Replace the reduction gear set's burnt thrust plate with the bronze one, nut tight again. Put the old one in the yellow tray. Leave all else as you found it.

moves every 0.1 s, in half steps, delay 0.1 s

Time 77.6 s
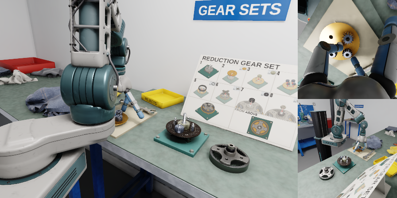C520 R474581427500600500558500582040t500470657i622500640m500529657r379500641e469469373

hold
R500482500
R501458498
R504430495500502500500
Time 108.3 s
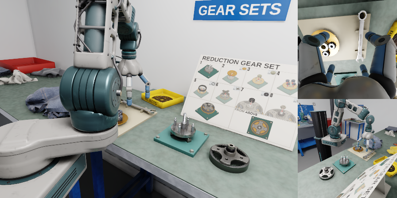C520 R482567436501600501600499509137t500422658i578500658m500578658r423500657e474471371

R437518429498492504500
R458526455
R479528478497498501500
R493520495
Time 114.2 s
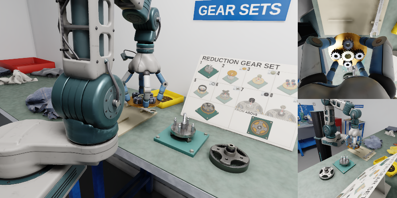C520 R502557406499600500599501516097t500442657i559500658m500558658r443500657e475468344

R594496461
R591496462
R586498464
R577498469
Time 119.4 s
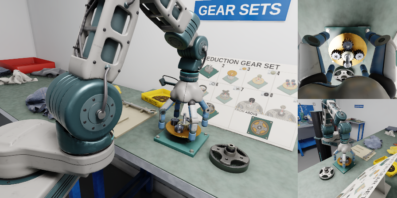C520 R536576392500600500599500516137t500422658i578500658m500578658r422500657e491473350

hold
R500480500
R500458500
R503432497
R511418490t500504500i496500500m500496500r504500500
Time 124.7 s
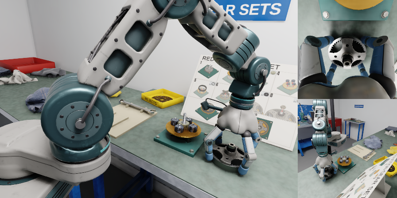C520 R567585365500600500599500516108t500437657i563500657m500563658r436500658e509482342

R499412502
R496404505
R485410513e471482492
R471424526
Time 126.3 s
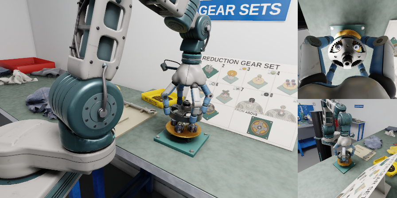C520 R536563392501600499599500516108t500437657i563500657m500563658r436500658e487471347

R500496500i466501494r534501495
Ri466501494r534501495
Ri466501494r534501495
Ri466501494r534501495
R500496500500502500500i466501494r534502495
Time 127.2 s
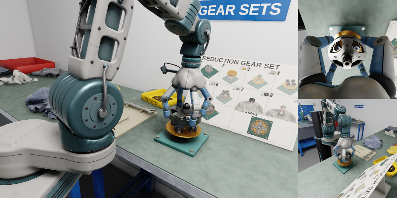C520 R536565393500600500599500515108t500437657i563500657m500563658r436500658e487471348

R498506499i466502494r534502495
R500506500i466502494r534502495
R500506500i466502494r534502495
R498506499i466502494r534502495
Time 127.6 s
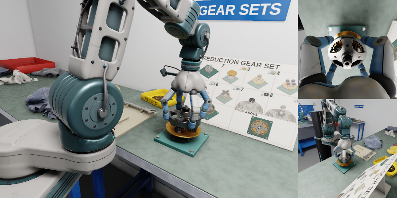C520 R536568393500600500599500516108t500437657i563500657m500563658r436500658e488471348

R498506499i466502494r534502495
R500508500i466502494r534502495
R500508500i466502494r534502495
R500506500i466502494r534502495
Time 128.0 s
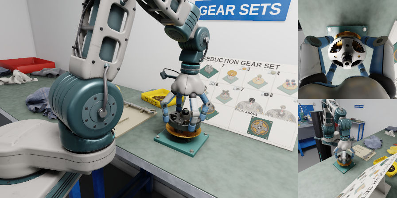C520 R536570393500600500599500515108t500437657i563500657m500563658r436500658e489472349

R498506499i466502494r534502495
R498506499i466502494r534502495
R500506500i466502494r534502495
R500506500i466502494r534502495
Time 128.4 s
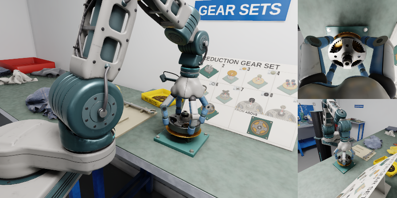C520 R536573393500600500599500516108t500437657i563500657m500563658r436500658e490472350

R500508500i466502494r534502495
R498504499i466502494r534502495
Ri466502494r534502495
Ri466502494r534503495
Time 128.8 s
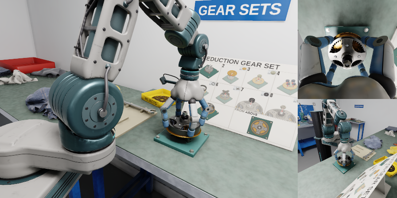C520 R536574393500600500599500515108t500437657i563500657m500563658r436500658e490472350

R500498500i466503494r534503495
Ri466503494r534503495
Ri466503494r534503495
Ri466503494r534503495
R500500500t500515499i476502497m500476497r524502497
Rt500504500i493501500m500493500r507501500
Rt500499500i501500500m500501500r499500500
R500500500t500497500i503500500m500503500r497500500
Rt500495500i506500500m500505500r495500500
Rt500490500i510500500m500510500r490500500
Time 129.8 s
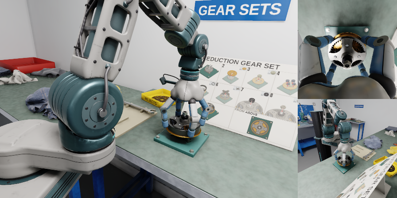C520 R536575393500600500599500515112t500434657i565500657m500565658r434500657e490472351

Rt500492500i508500500m500508500r492500500
Rt500496500m500505500r496500500
Ri501500500
Rt500501500
hold
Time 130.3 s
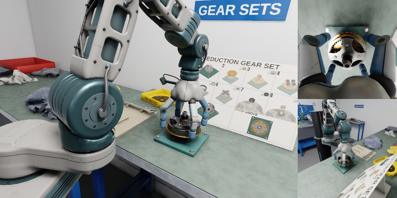C520 R536575393500600500599500515129t500426657i574500658m500574658r426500658e491473351

hold
R500482500e497502488
R500468500500498500500t500506500i494500500m500495500r506500500
R499466497500488500500t500512500i488500500m500489500r512500500
R498476499500472500500t500512500i488500500m500489500r512500500
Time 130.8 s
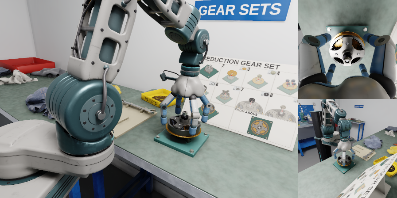C520 R536570392500600500599500517123t500429657i571500658m500572658r429500658e490473349

R500486500500446500500t500512500i488500500m500489500r512500500
R500490500500422500500t500512500i488500500m500489500r512500500
R500494500500406500500t500512500i488500500m500489500r512500500
R500496500500400500500t500512500i488500500m500488500r512500500
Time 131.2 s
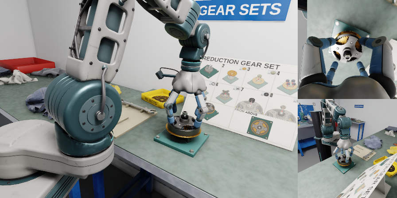C520 R536567392500600500581500558094t500445657i556500658m500558658r443500658e488472347

R500494500498398499500t500512500i488500500m500488500r512500500
R500494500498398499500t500512500i488500500m500488500r512500500
R499494502500398500500t500512500i488500500m500487500r512500500
R500494500500398500500t500512500i487500500m500487500r513500500
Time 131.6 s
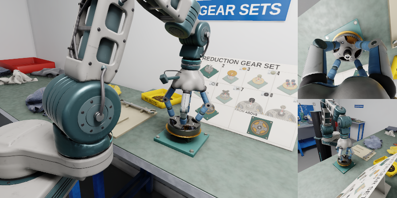C520 R536566392500600500520500598065t500460657i543500658m500545658r457500658e488472346

R500494500500398500500t500512500i487500500m500487500r513500500
R500494500498398499500t500505500i489500500m500488500r511500500
R500494500498398499500t500504500i494500500m500493500r506500500e501506492
R500494500500398500500i498500499m500497499r502500499
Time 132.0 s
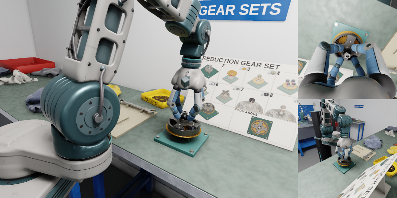C520 R536565393500600500448500585039t500472658i529500658m500530658r471500658e488472346

R499494497500398500500t500506498i494500497m500494497r506500497
R499496502500398500500t500501500i499500500m500498500r501500500
R499496502500400500500
R500494500500406500500m500501501r499500501
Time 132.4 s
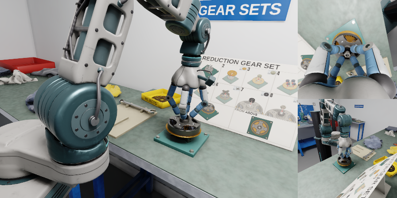C520 R536564393500600500404500527031t500475657i525500657m500526657r474500657e489473344

R501496498500426500500
R500498500500450500500t500505500i495500500m500495500r505500500
R500498500500474500500
Rt500505500i495500500m500495500
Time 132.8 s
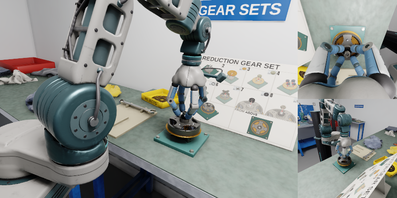C520 R536563392500600500402500480029t500476658i525500658m500524658r475500657e489473344

Rt500505500i495500500m500495500r505500500
Rt500505500i495500500m500495500r505500500
Rt500505500i495500500m500495500r505500500
Rt500501500i495500500m500495500r505500500
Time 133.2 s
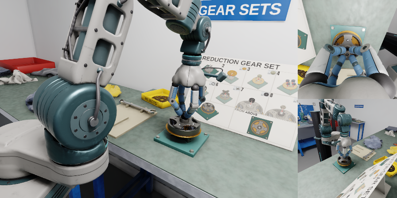C520 R536563392500600500402500478018t500482658i519500658m500519658r481500657e489473344

Ri495500500m500499500r505500500
Ri495500500m500500499r500500499
Rt500506498i495500497m500493497r505500497
Rt500509496i490500494m500487494r511500494
Rt500509496m500487494r512500494
Ri490500494
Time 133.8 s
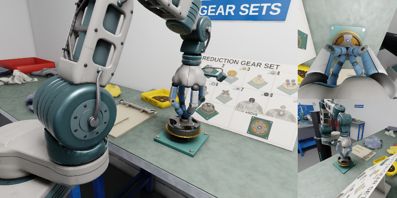C520 R536563392500600500402500478015t500483658i515500657m500517658r483500657e489473344

Ri490500495
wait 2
R500500500500544500500
R500500500500588500500i489500494m500487493r512500494
R500500500500608500500t500509496i488500494m500486493r513500494
R500500500500608500500t500510495i487500493m500484492r514500493e501502498
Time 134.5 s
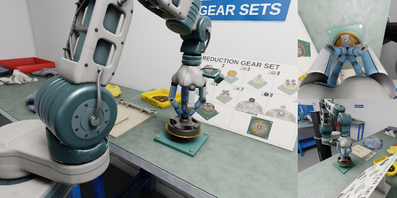C520 R536563392500600500400500509014t500484657i515500657m500517658r484500657e488473344

R500500500500608500500t500511495i486500493r515500493
R500500500500608500500
R500500500500610500500t500510495i486500492r515500492
R500500500500610500500
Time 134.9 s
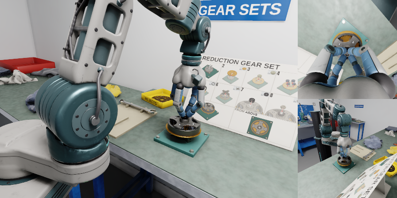C520 R536563392500600500436500577014t500484657i515500657m500517658r484500657e488473344

R502500501500608500500
R502500501500608500500
R500500500500608500500
R500500500500608500500e502500501
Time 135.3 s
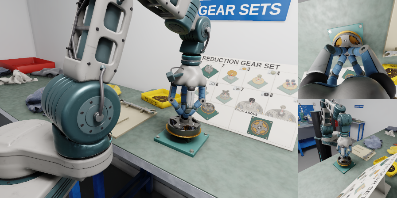C520 R536563392500600500511500599014t500484657i515500657m500517658r484500657e488472346

R500500500500610500500
R501500498502610501500
R501500498502608501500
R501500498500608500500
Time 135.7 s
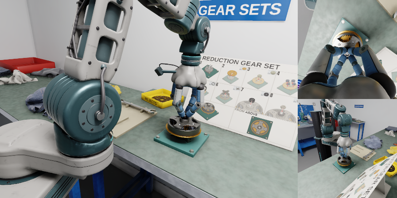C520 R536563393500600500579500562014t500484657i515500657m500517658r484500657e487471346

R501500498500608500500
R501500498500610500500
R501500498500610500500e499500502
R501500498500608500500
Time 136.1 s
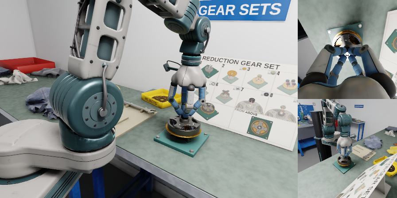C520 R536563393500600500599500487014t500484657i515500657m500517658r484500657e487471348

R501500498502608501500
R501500498502610501500
R499500497500608500500
R498500499500608500500
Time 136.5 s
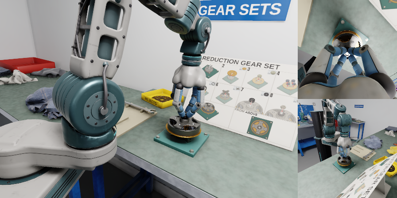C520 R536564393500600500560500420014t500484657i515500657m500517658r484500657e486470349

R498500499500608500500e496498505
R498500499500602500500
R498500499500564500500
R498500499500524500500
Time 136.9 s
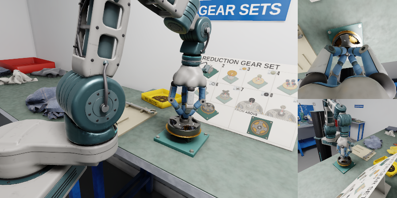C520 R536564392500600500487500401014t500484657i515500657m500517658r484500657e485470350

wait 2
Rt500508496i489500494m499488494r511500494
Rt500503499i496500498m500496498r504500498
R498500499499496502500t500499500i501500500m500501500r499500500
R498500499499490502500t500497500i503500500m500503500r497500500
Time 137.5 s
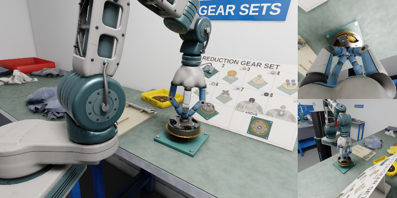C520 R536564392500600500477501403015t500483658i515500657m500517658r484500657e485470350

R500500500500456500500t500495500i505500500m500505500r495500500
R500500500501418498500
R500498500500398500500
R500498500500394500500i502500500
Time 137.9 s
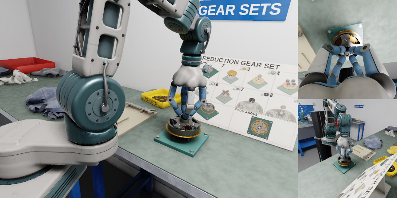C520 R536564392500600500508500400024t500479658i520500657m500521658r480500657e485470350

R500500500500394500500r499500500
R500500500500394500500i501500500e507506488
R500500500500394500500i501500500
R500500500500396500500
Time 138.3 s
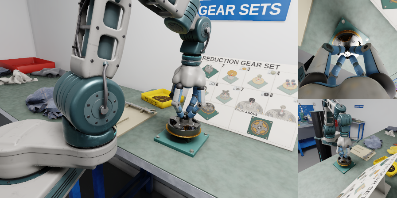C520 R536563392500600500575500434026t500478658i522500657m500522658r478500657e486470348

R499500502500396500500
R502500501500396500500
R500500500500394500500
R500500500500394500500
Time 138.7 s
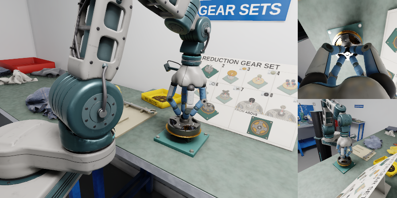C520 R536563392500600500600500505026t500478658i522500657m500522658r478500657e487471347

R500500500500394500500
R500500500500396500500
R500500500500396500500
R500500500500394500500e504506491
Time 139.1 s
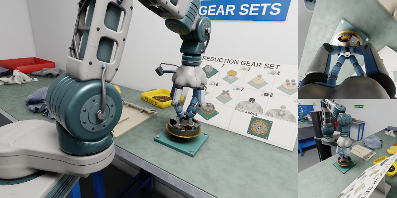C520 R536564392500600500568500573026t500478658i522500657m500522658r478500657e487471346

R500500500500394500500
R500500500500396500500
R499498502500396500500
R499500502500394500500
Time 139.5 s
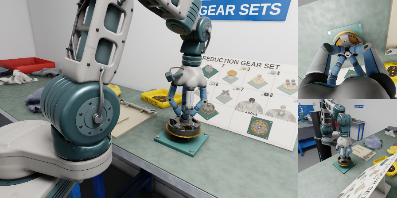C520 R536564392500600500498500600026t500478658i522500657m500522658r478500657e488472345

R501500498501394498500
R501500498501396498500
R498500499500396500500
R499500502498394499500
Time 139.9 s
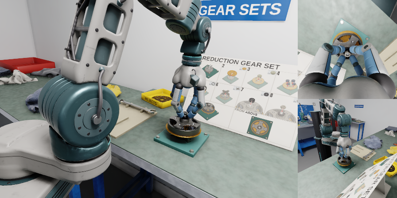C520 R536563392500600500429500570026t500478658i522500657m500522658r478500657e488473345

R500500500498394499500
R500500500500402500500t500506499i495500500m500494499r504500500
R500500500500438500500e503506493
R500498500500474500500m500494500r504500500
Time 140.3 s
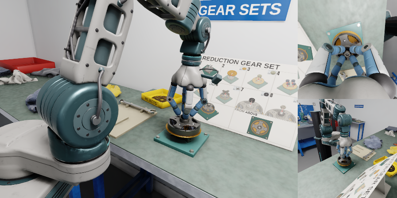C520 R536564392500600500400500502024t500479658i522500657m500522658r478500657e488473345

Rt500504500i495500500m500496500r505500500
R500500500500498500500t500499500i495500500m500501500r502500500
Ri498500500r499500500
R500500500500506500500t500504498i495500497m500493497r506500497
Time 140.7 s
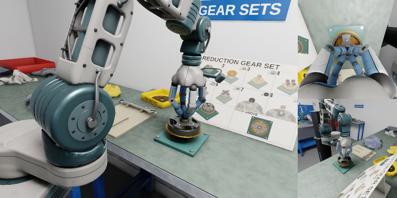C520 R536563392500600500400500490016t500483658i517500658m500518658r482500658e489474344

R499502502500542500500t500508497i490500494m500486494r512500494
R499502502500584500500t500511496i485500492m500483492r517500492
R500500500501604498500t500509495i485500492r515500492
R500500500500608500500
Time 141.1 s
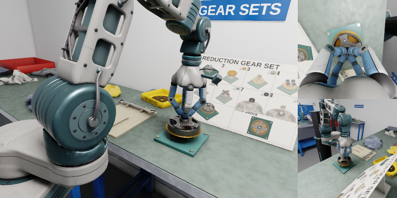C520 R536564392500600500402500520013t500484657i516500657m500516657r483500657e489473344

R500500500500610500500
R502500501500610500500
R502500501500610500500
R500500500500608500500e500500500
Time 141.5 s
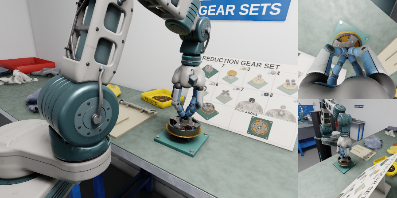C520 R536564392500600500446500584013t500484656i515500657m500516657r483500657e488472345

R500500500500608500500
R501500498500610500500
R501500498500610500500
R501500498500608500500
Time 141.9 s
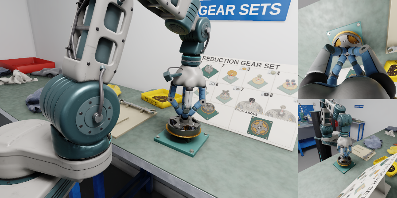C520 R536564393500600500522500598013t500484656i515500657m500516657r483500657e488472346

R501500498500608500500
R501500498500610500500
R501500498500610500500e500500500
R501500498500610500500
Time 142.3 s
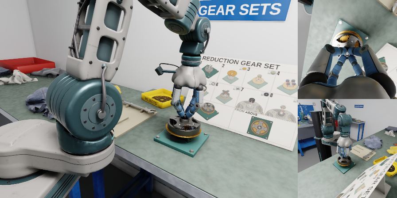C520 R536564393500600500585500552013t500484656i515500657m500516657r483500657e487471347

R501500498500608500500
R501500498500608500500
R499500497502610501500
R499500497502610501500t500509496i487500493m501485492r513500493
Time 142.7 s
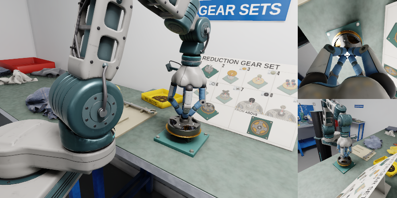C520 R536564393500600500597500476013t500484656i515500657m500516657r483500657e487471348

R498500499500608500500e498500504
R498500499499608502500
R498500499500608500500i486500492m501484492
R498500499500610500500m501485492
